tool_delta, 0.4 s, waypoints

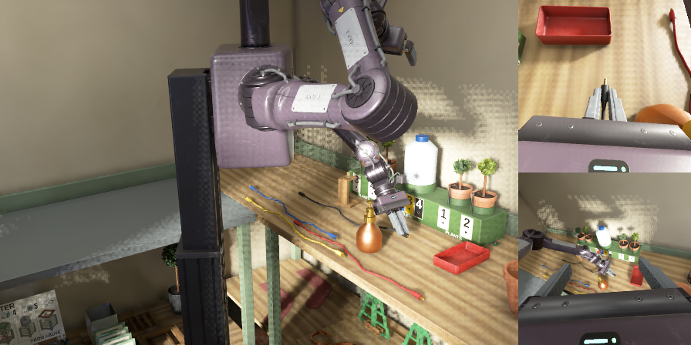R 297 136 1235, 42 50 76, 84 11 -54, 110. L 427 705 1483, 30 77 -57, -89 0 -46, 12. Base. Camera 758, -1 32 95, 100 4 0

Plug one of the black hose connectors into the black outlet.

R500500500 L496475462533500461488 B500500500
